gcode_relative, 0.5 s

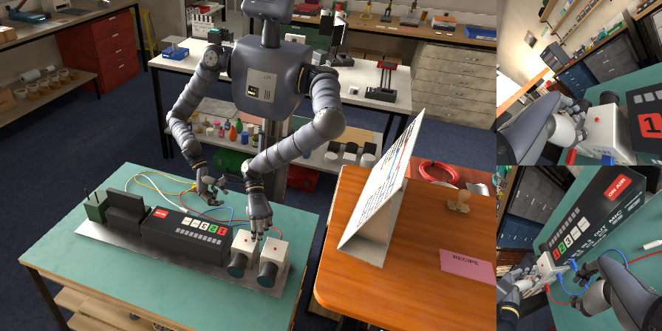R 467 27 132, -2 98 -22, 67 -15 -73, 22, tips 14 28 124, 24 65 125, 6 65 125, -10 40 66, -21 39 60. L 565 208 120, 28 21 -94, -74 -57 -35, 15, tips 15 -32 124, 24 -62 125, 6 -62 125, -10 -40 66, -21 -40 60. Base. Camera 1264 497 979, -72 -34 -60, -45 89 4

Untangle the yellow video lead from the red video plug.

T1 G91 G1 X-23.0 Y-27.7 Z-8.8 A-14.3 B-17.6 C18.7 S22.3
T2 G91 G1 X0.0 Y0.0 Z0.0 A0.0 B0.0 C0.0 S34.3
